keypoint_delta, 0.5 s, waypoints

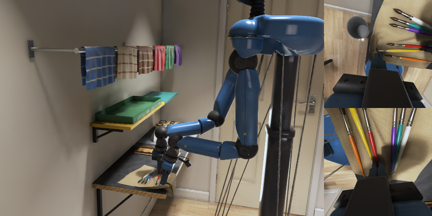R 5 693 1481, 0 100 0, -98 0 18, 6. L 18 665 1305, -25 97 7, 26 0 96, 2. Base. Camera 1468, 0 22 98, 100 -2 0

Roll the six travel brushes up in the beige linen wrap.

R503490499486501503498499501 L500500500499500496501500504 B500500500
